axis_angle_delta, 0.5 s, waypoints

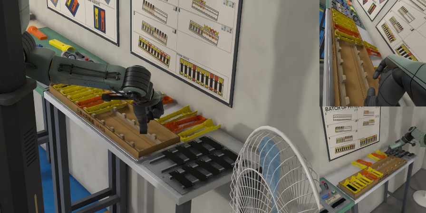R 290 -273 52, 11 -9 -99, 98 20 9, 15, tips 22 32 128, 23 80 131, 8 53 90, -13 49 79. Base. Camera -1048 -806 870, 83 31 -46, 36 -93 2

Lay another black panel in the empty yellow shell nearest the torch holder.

position: -6.8 -11.0 -0.3; rotation: 0.10 -0.02 -1.00 36.4; gripper: 1.6; thumb: 0.0 0.0 0.0; index: 0.0 0.0 0.0; middle: 0.0 0.0 -0.1; ring: 0.0 0.0 0.0
base: 0.0 0.0 0.0
